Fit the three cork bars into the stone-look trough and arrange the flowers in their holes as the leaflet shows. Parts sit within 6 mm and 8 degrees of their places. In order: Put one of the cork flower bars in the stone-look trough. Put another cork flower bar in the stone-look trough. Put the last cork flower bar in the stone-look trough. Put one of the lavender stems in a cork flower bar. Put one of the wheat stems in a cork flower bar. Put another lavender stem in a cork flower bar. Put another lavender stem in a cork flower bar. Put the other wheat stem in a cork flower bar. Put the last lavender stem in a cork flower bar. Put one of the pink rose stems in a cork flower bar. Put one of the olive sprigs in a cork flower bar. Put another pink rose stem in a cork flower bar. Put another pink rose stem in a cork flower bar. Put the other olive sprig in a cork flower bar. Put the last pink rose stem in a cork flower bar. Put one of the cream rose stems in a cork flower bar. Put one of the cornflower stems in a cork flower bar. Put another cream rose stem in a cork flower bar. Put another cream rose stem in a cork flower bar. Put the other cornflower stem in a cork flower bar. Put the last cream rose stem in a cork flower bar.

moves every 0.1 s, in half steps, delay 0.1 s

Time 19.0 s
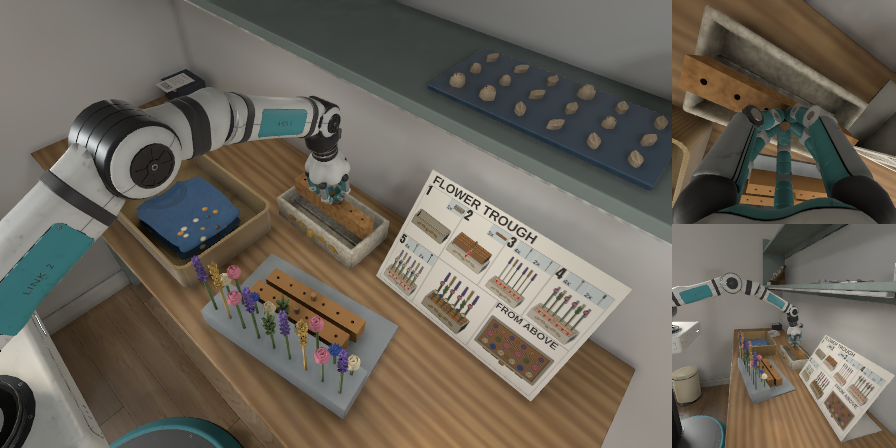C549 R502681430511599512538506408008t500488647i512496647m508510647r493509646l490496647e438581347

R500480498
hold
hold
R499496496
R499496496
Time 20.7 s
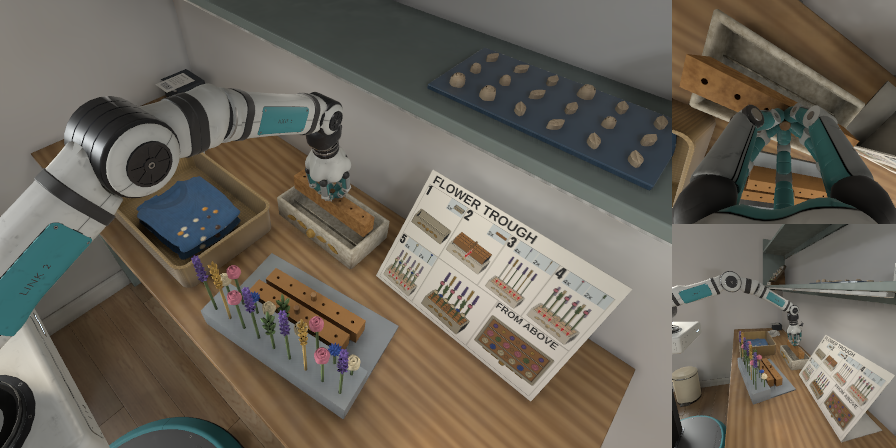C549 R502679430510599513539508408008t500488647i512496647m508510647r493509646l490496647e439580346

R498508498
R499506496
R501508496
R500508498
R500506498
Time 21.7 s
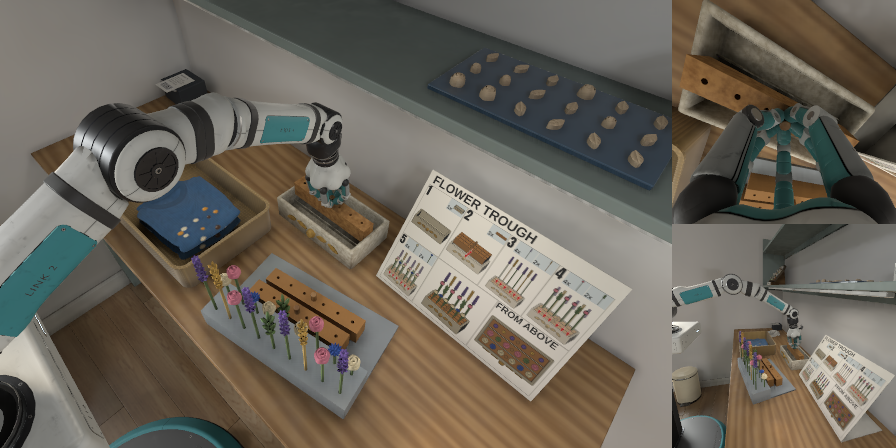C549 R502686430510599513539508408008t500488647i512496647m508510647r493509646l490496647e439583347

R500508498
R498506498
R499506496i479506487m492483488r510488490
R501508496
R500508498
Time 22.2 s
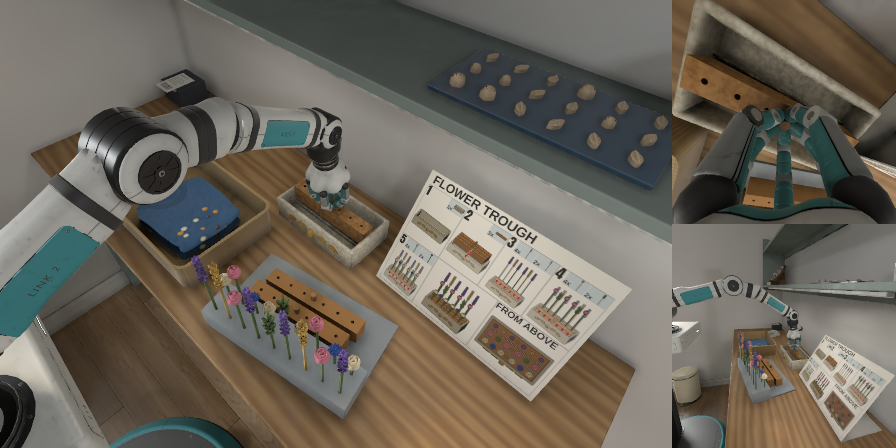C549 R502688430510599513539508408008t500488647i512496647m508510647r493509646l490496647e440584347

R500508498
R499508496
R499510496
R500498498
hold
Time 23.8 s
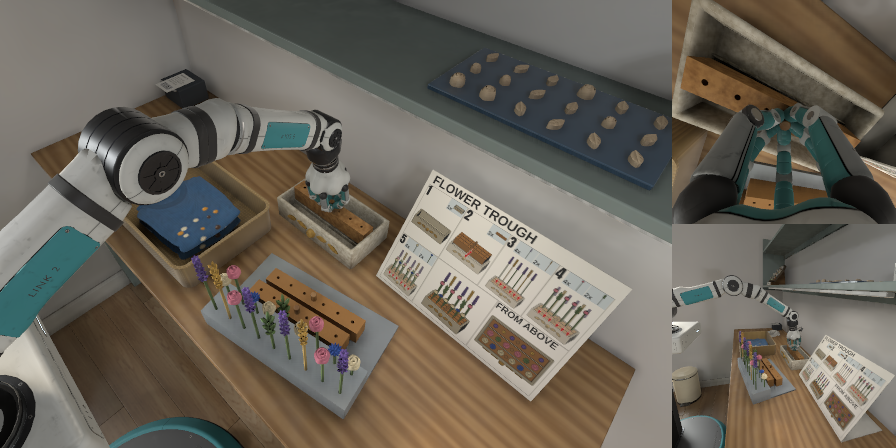C549 R501689430510599514538509408008t500488647i513495647m508510646r493509646l490496647e440584347

R501504496
R500508498
R498508498
R499512496
R500498498500500500500t501514492i478506486m491484489r509488492
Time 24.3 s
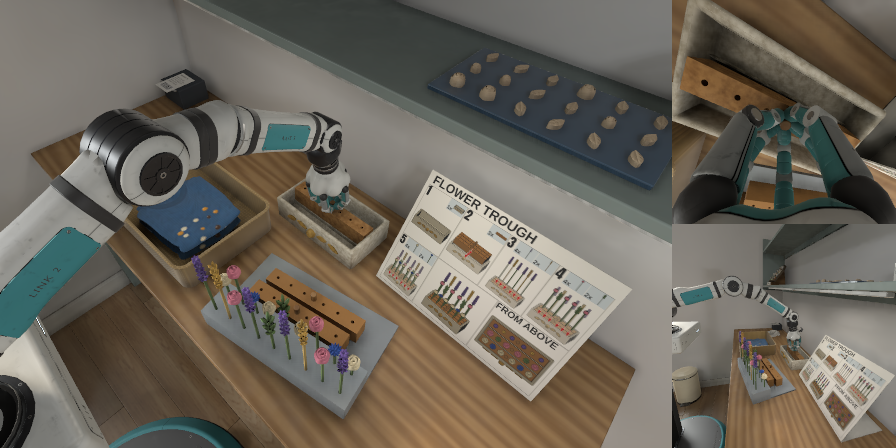C549 R502690430510598514538509408008t500488647i513495648m508510646r494509646l490496646e440585347

R499496496
hold
hold
hold
hold
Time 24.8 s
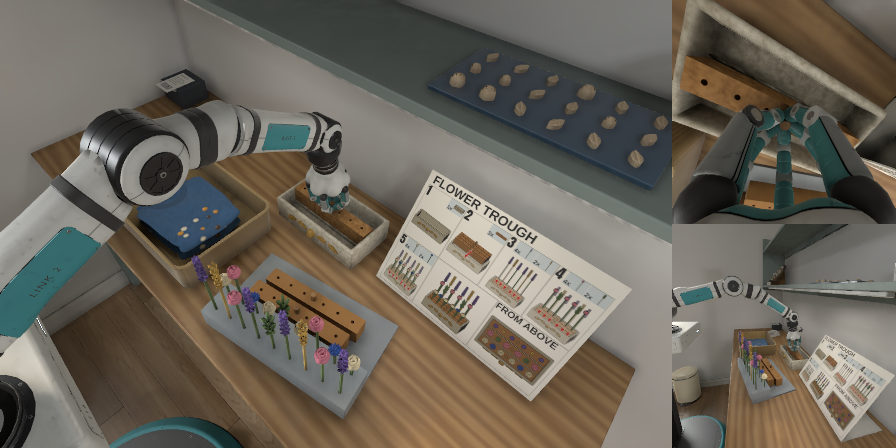C549 R502690430510599514538509408008t500488647i513495648m508510647r493509646l490496647e440585347

hold
R499494496
R499490496t501514491i478507485r509488490l517503489
R498490498
R498494498500502498500
R498498498
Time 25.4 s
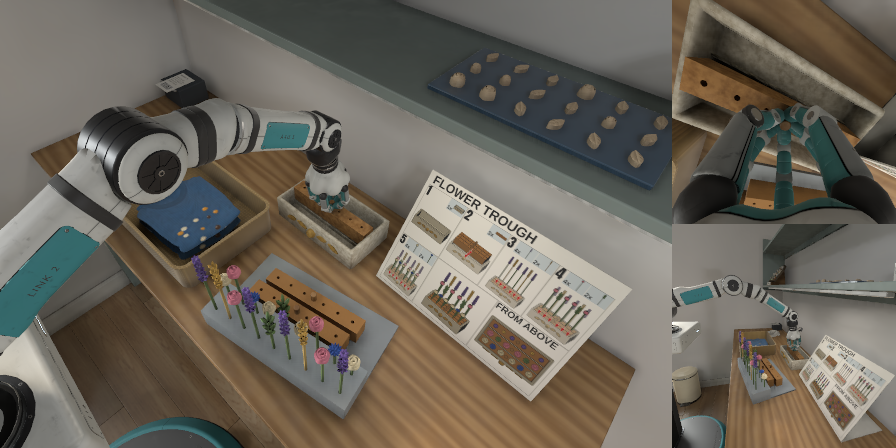C549 R501689430510599514538509408008t500488647i513496647m508510647r493509646l490496647e440584347

R498500498500502498500
R500504498
R500506498
R501508496
R499508496
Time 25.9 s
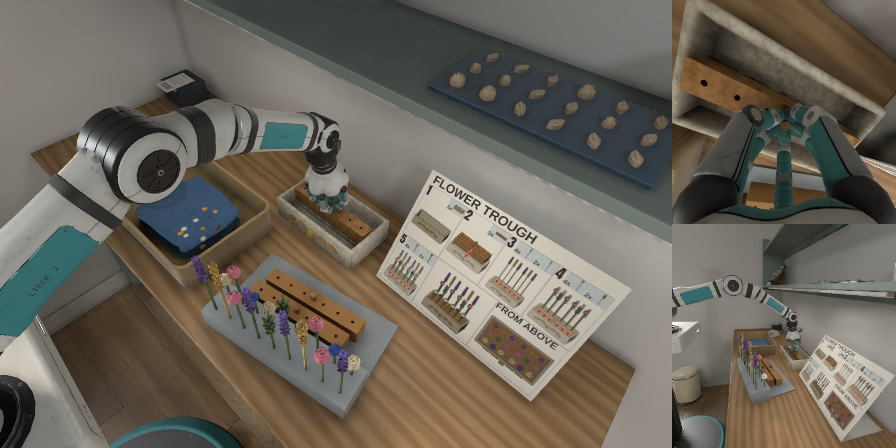C549 R501690430511598514537509407008t500488646i513496647m508510647r493509646l490496646e439584348

R499508496
R500506498
R500504498
hold
hold
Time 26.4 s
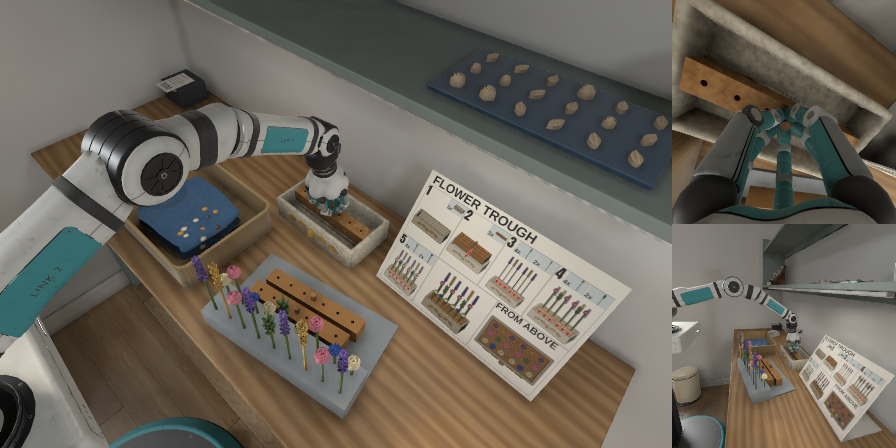C549 R502693430512598514537509407008t500488646i513496647m508510647r493509646l490496646e440585348

Rt501509495i486504492m494490494r505493495l511502494
Rt500501499i497501499m499498499r501499499l502500499
Rt500499500i501500500m501500500r500501500l499500500
Rm501500500
Rt500500499i500500499m500500499r500500499
Rt500499499i500500499m500501499r499501499l499500499
Rt500496500i503499500m502503500r497503500l496498500
Rt500494500i505498499m503505499r495505500l492497500
Rt500496500m502504500r496504501l491497501
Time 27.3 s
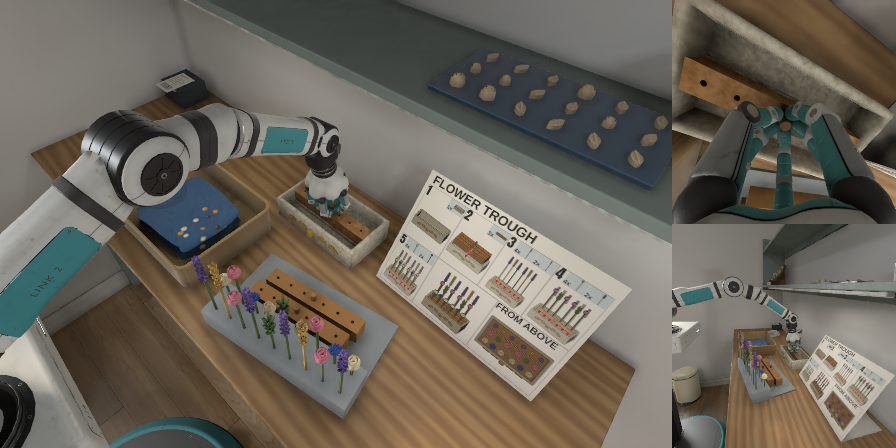C549 R501693430511598514537509407018t500482646i517494647m511514646r491513645l486495646e440586348

Ri502499499m501502500r497504501l491498501
R500492498r498504502
R501476496i499501500r498504502l495499501
R501458496r499501501l500500501
R499450496r500499500l503501500
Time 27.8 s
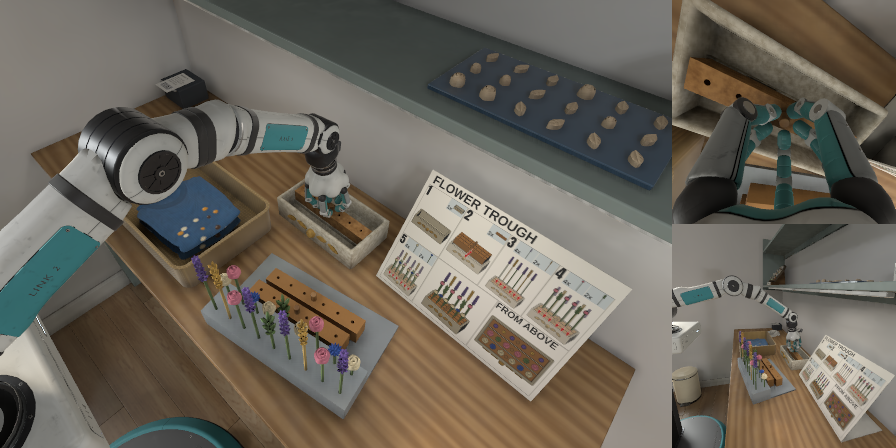C549 R502690430512598514537509407024t500481646i519494647m512516646r488517647l478493647e439584348

R498448486
R493448463500498500500r501499500l503501500
R491450436500496500500
R488454413500496500500
R486460399500496502500
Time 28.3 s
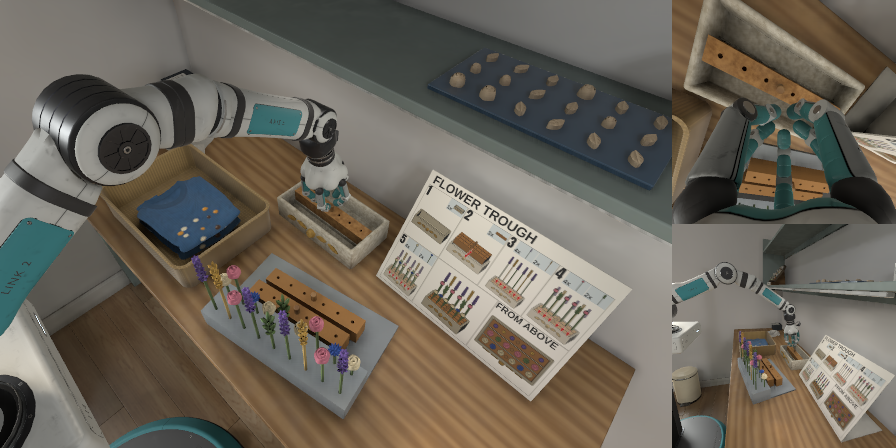C549 R499675417512598514539509408024t500481646i518494647m512516646r488516647l481494647e436565338

R485466395498496502500
R487474393498496502500
R487480393495494503500
R485484391495494505500
R485490391495496503500
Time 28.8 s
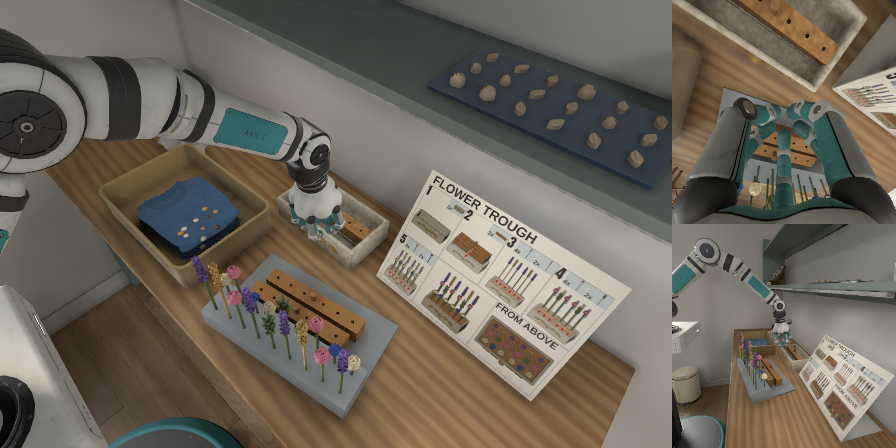C549 R495669388509599513543508410024t500481646i518494647m512516646r488516647l482494647e431548321

R487500393493496503500
R490514404493496503500
R491524424495498503500
R494532455
R497538479498498502500
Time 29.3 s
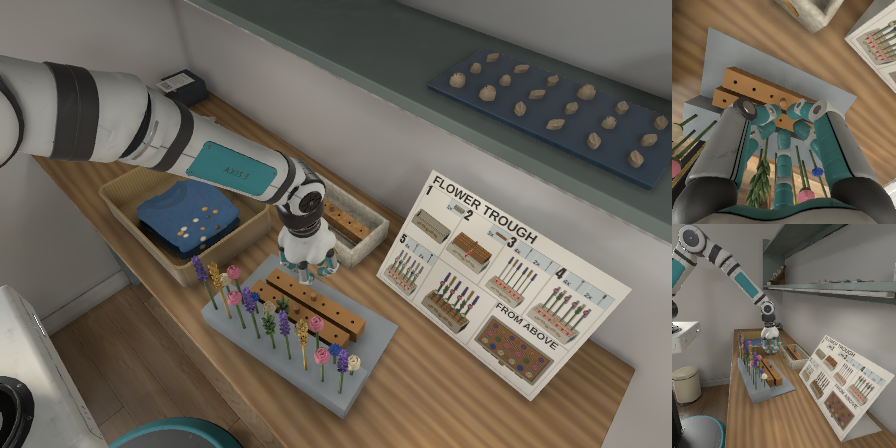C549 R492673366506599510545506411024t500481646i518494647m512516646r488516647l482494647e430542313

R499538494
R500528498
R500512498
hold
hold
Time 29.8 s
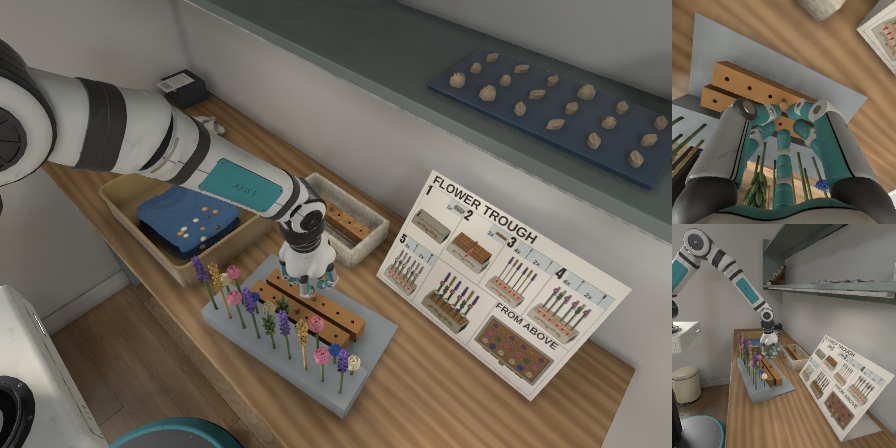C549 R492680365505599509546505411024t500481646i518494647m512516646r488516647l482494647e433545315

hold
hold
R500506498t500498500i502499500m501502500r499501500l498499500
R500516498
R500528500
R502536500500500498500
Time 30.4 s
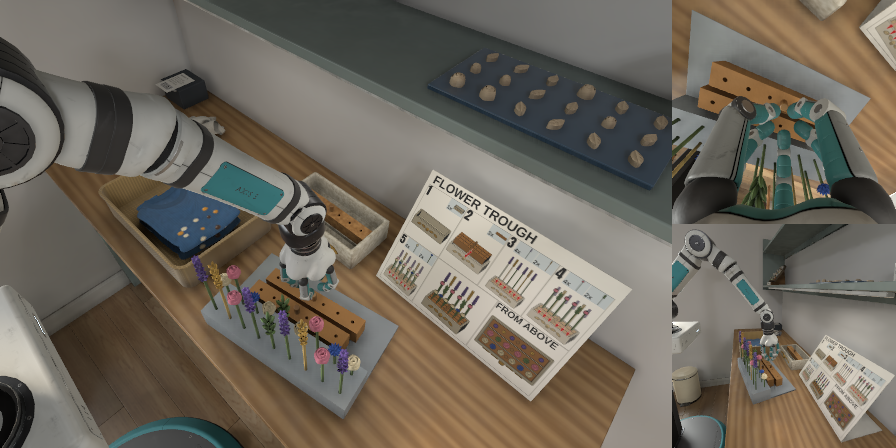C549 R492684365505599509546505411027t500479646i520494647m513517646r488517647l480493647e434547316

R500540498
R500538498
R498532498
R498526498
R498518498
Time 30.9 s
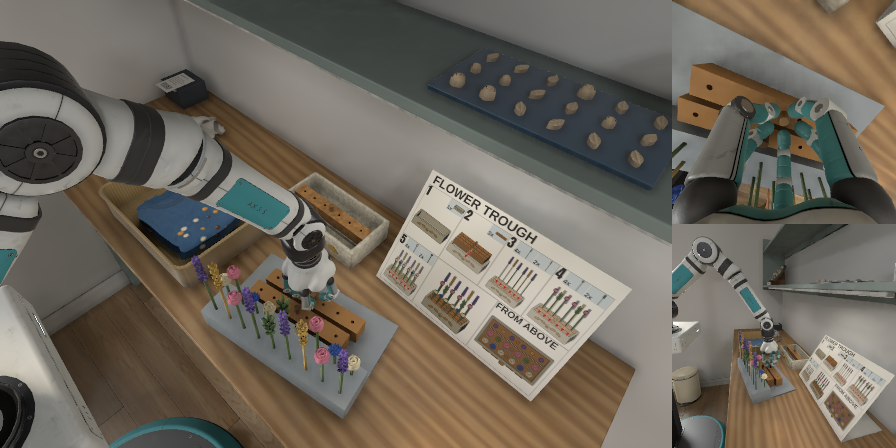C549 R492693365506599509546505411027t500479646i520493647m513518646r488517647l480493647e438551319

R500510498
R500504498
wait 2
Rt500501500i498501500m499499500r502498500l502501500
Rt500504500i495502500m497496500r504495500l505502500
Rt500504500
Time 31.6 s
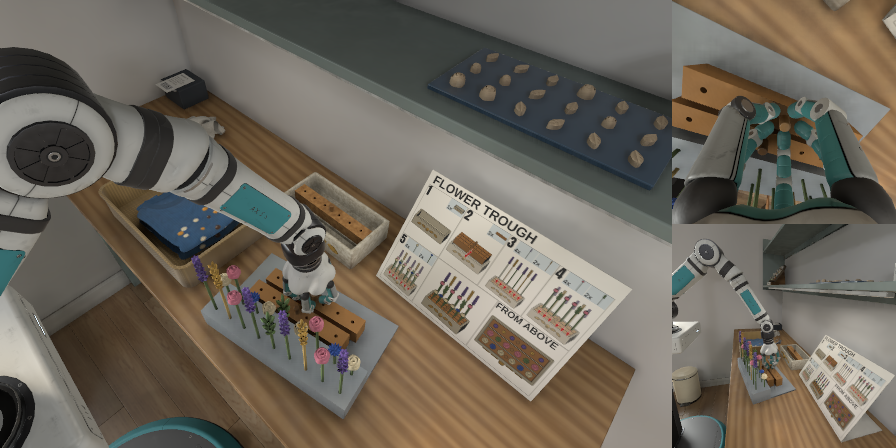C549 R493695365506599509546505411027t500479646i520494647m513518646r488517647l480493647e439553320

Rt500504500i495502500m497496500r504495499l506502499
Rt500504500i495502500m497496500r504495499l506502499
Rt500504500i495501500m497496500r501499499l505502500
Rt500504500i494502500m497496500l505501500
Rt500504500i499500499l500500499
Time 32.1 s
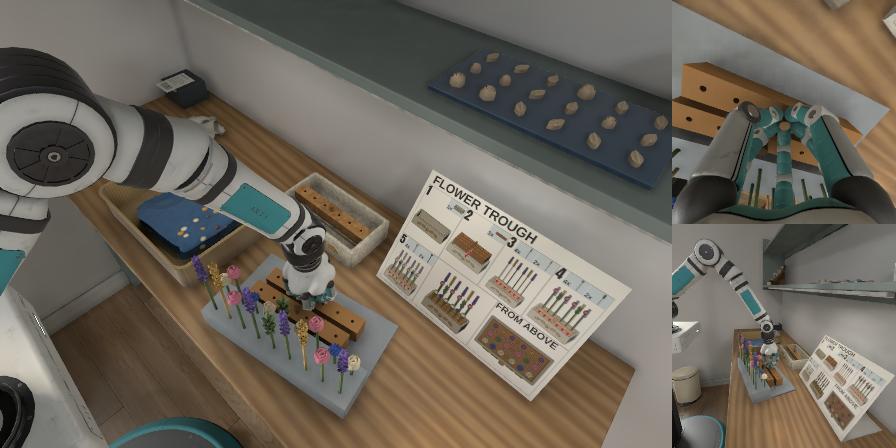C549 R493695365506599509546505411013t500485646i514496648m509512647r492511647l487496647e439553320

Rt500501499i496501497m498498498r501498499l503501498
Rt500505496i489503493m494492494r505492495l510503494
Rt500509494i483506490m491487490r509487491l517505490
Rt500512493i480507488m489484488r511485489l520506488
hold
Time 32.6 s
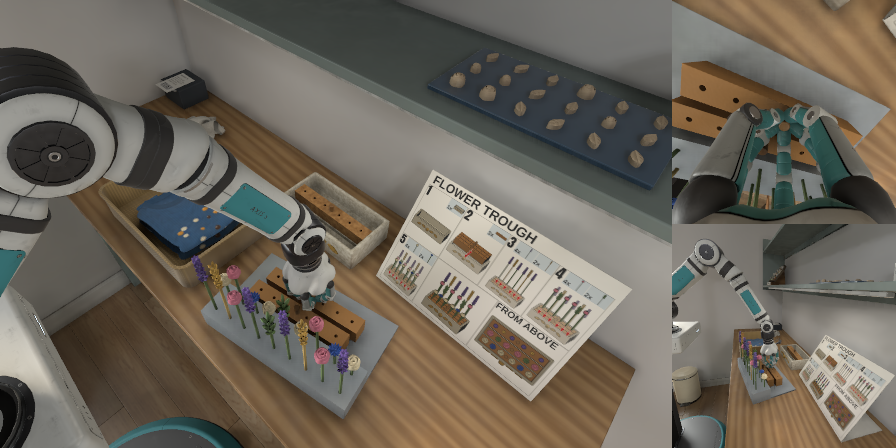C549 R493695365506599509546505411009t500488645i512496647m507510646r493510646l489496646e439553320

hold
R498480498r510486490l518506488
R498462498
R498452498
R500450498
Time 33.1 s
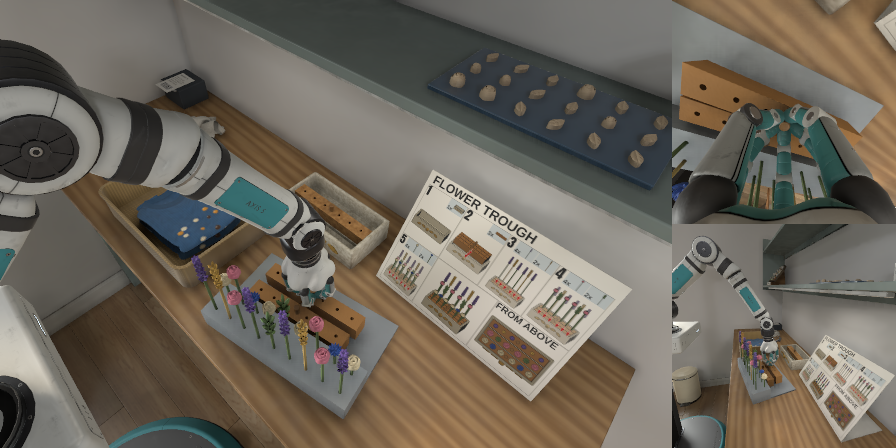C549 R492690365506599509546505411009t500488645i512496647m507510646r493510646l489496647e438551319

R502452500
R501452506500502500500
R504452531504506501500
R506454555506510501500
R507462578506514499500
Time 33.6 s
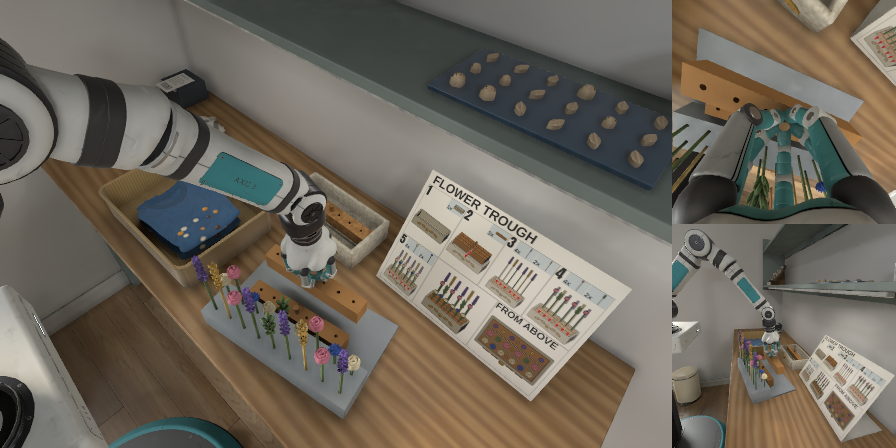C549 R493676372507599511542507410009t500488645i512496647m507510646r493510646l489496647e432546316

R509470594508516499500
R508478602508516501500
R506484602506514501500
R504490602504510501500
R502494601502506500500
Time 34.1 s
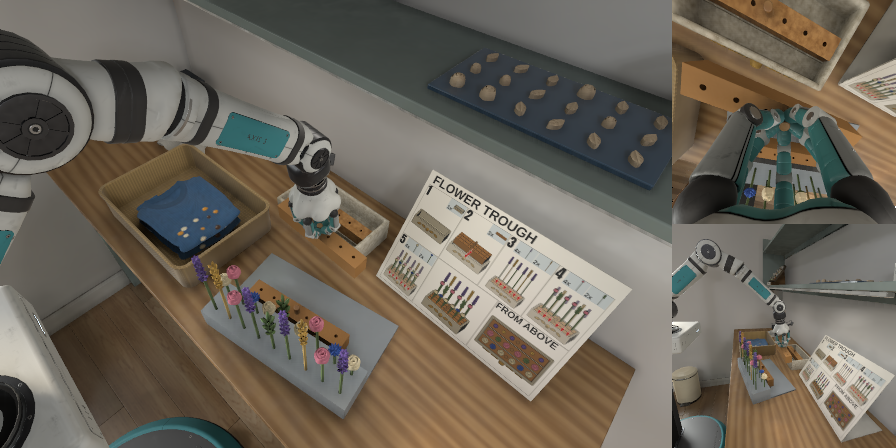C549 R495671398508599515530511405009t500488645i512496647m507510646r493510646l489496647e432551325

R498498597498504502500
R495500588493500503500
R495498564492498503500
R497498538492498503500
R499504518494498501500
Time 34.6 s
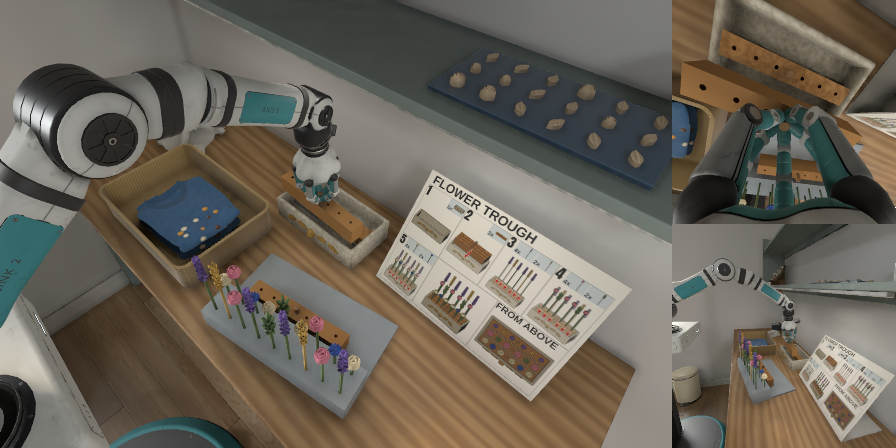C549 R495671421506599508528506404009t500488645i512496647m507510646r493510646l489496647e435566340

R499514506
R500520500
R501522496
R501514496
hold
